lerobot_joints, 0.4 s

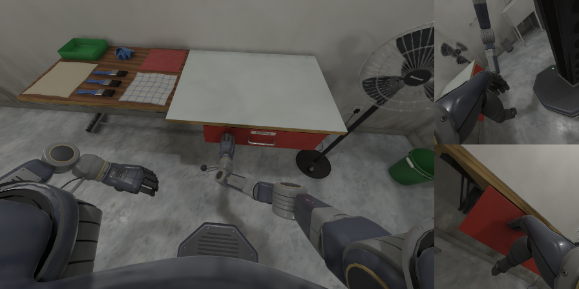R joints -13 33 -78 28 -63 -56 137, 588 10 675, 67 0 -74, 74 -1 67, 96, tips 15 -12 123, 21 106 124, 4 106 125, -12 107 121, -28 104 102. L joints 107 80 -114 115 118 -69 -93, 240 266 892, 0 -14 -99, 0 99 -14, 46, tips 15 -16 124, 21 -77 125, 4 -77 125, -13 -78 122, -27 -79 110. Torso joints 585. Base. Head 5 57. Camera 100 8 1433, 54 5 -84, 9 -100 0
{"right_j1.pos": -13.0, "right_j2.pos": 32.7, "right_j3.pos": -78.1, "right_j4.pos": 27.9, "right_j5.pos": -62.6, "right_j6.pos": -56.0, "right_j7.pos": 136.5, "right_grip.pos": 100, "right_thumb_x.pos": 14.9, "right_thumb_y.pos": -12.2, "right_thumb_z.pos": 123.0, "right_index_x.pos": 21.0, "right_index_y.pos": 106.1, "right_index_z.pos": 124.0, "right_middle_x.pos": 3.9, "right_middle_y.pos": 105.8, "right_middle_z.pos": 125.1, "right_ring_x.pos": -12.1, "right_ring_y.pos": 106.8, "right_ring_z.pos": 121.4, "right_little_x.pos": -28.1, "right_little_y.pos": 104.2, "right_little_z.pos": 102.3, "left_j1.pos": 106.7, "left_j2.pos": 80.5, "left_j3.pos": -113.8, "left_j4.pos": 114.7, "left_j5.pos": 118.2, "left_j6.pos": -68.9, "left_j7.pos": -93.4, "left_grip.pos": 48, "left_thumb_x.pos": 15.2, "left_thumb_y.pos": -16.2, "left_thumb_z.pos": 124.3, "left_index_x.pos": 20.9, "left_index_y.pos": -77.1, "left_index_z.pos": 125.4, "left_middle_x.pos": 4.2, "left_middle_y.pos": -77.3, "left_middle_z.pos": 125.2, "left_ring_x.pos": -12.6, "left_ring_y.pos": -77.8, "left_ring_z.pos": 121.6, "left_little_x.pos": -27.2, "left_little_y.pos": -79.3, "left_little_z.pos": 109.5, "t1.pos": 584.5, "forward.pos": 0.0, "left.pos": 0.0, "turn_left.pos": 0.0, "pan.pos": 4.9, "tilt.pos": 56.9}

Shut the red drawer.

{"right_j1.pos": -14.4, "right_j2.pos": 34.0, "right_j3.pos": -77.5, "right_j4.pos": 25.5, "right_j5.pos": -62.1, "right_j6.pos": -54.2, "right_j7.pos": 137.3, "right_grip.pos": 100, "right_thumb_x.pos": 14.7, "right_thumb_y.pos": -11.9, "right_thumb_z.pos": 122.6, "right_index_x.pos": 21.1, "right_index_y.pos": 112.8, "right_index_z.pos": 120.7, "right_middle_x.pos": 6.2, "right_middle_y.pos": 116.9, "right_middle_z.pos": 123.6, "right_ring_x.pos": -12.2, "right_ring_y.pos": 106.6, "right_ring_z.pos": 121.5, "right_little_x.pos": -28.1, "right_little_y.pos": 103.7, "right_little_z.pos": 102.5, "left_j1.pos": 106.5, "left_j2.pos": 80.4, "left_j3.pos": -113.8, "left_j4.pos": 114.6, "left_j5.pos": 118.3, "left_j6.pos": -68.9, "left_j7.pos": -93.3, "left_grip.pos": 48, "left_thumb_x.pos": 15.4, "left_thumb_y.pos": -16.0, "left_thumb_z.pos": 124.3, "left_index_x.pos": 20.9, "left_index_y.pos": -77.2, "left_index_z.pos": 125.4, "left_middle_x.pos": 4.3, "left_middle_y.pos": -77.3, "left_middle_z.pos": 125.2, "left_ring_x.pos": -12.6, "left_ring_y.pos": -77.9, "left_ring_z.pos": 121.6, "left_little_x.pos": -27.3, "left_little_y.pos": -79.4, "left_little_z.pos": 109.5, "t1.pos": 584.5, "forward.pos": 0.1, "left.pos": 0.0, "turn_left.pos": 0.0, "pan.pos": 4.9, "tilt.pos": 56.9}
